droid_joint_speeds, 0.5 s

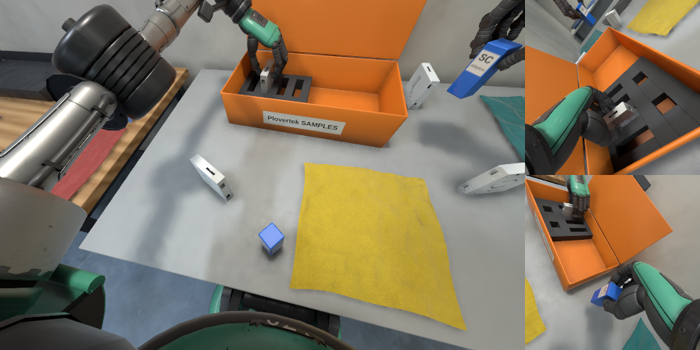R joints 96 66 -52 102 89 -83 5, 559 -272 202, -2 -1 -100, 86 50 -2, 25, tips 16 28 124, 21 68 125, 4 69 125, -12 64 122, -28 66 109. L joints 103 9 -60 18 99 -91 -90, 696 124 78, 9 -3 -100, 13 99 -2, 32, tips 15 -23 124, 21 -71 125, 5 -70 125, -12 -72 122, -28 -73 109. Torso joints 141. Base. Head 12 44. Camera 190 17 360, 49 15 -86, 20 -98 -6

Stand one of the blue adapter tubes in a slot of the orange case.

[0.00, 0.00, 0.00, 0.00, 0.00, 0.00, 0.00, 0.89, 0.000, 0.000, 0.000, 0.000, 0.000, 0.000, 0.000, 0.000, 0.000, 0.000, 0.000, 0.000, 0.000, 0.000, 0.000, -0.04, 0.23, 0.03, 0.54, -0.02, 0.00, 0.29, 0.66, 0.000, 0.000, 0.000, 0.000, 0.000, 0.000, 0.000, 0.000, 0.000, 0.000, 0.000, 0.000, 0.000, 0.000, 0.000, 0.000, 0.000, 0.000, 0.000, 0.00, 0.00]
